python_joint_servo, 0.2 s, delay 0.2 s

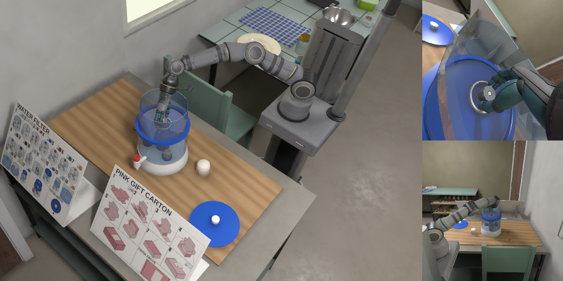R joints 65 61 46 51 -10 56 -55, 543 -344 232, 0 0 -100, 97 23 0, 40, tips 13 13 105, 20 66 105, 5 66 105. Torso joints 578. Base. Camera 1317 350 1317, -57 -34 -75, -61 78 11
arm.servo_j([1.128, 1.071, 0.810, 0.882, -0.171, 0.977, -0.965])
arm.gripper.move(0.040)
arm.move_thumb(0.013, 0.013, 0.105)
arm.move_index(0.020, 0.066, 0.105)
arm.move_middle(0.005, 0.066, 0.105)
torso.move(0.578)
base.move(0.000, 0.000, 0.000)

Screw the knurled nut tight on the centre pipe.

arm.servo_j([1.128, 1.071, 0.809, 0.882, -0.171, 0.977, -0.964])
arm.gripper.move(0.024)
arm.move_thumb(0.012, 0.021, 0.105)
arm.move_index(0.020, 0.056, 0.106)
arm.move_middle(0.005, 0.058, 0.105)
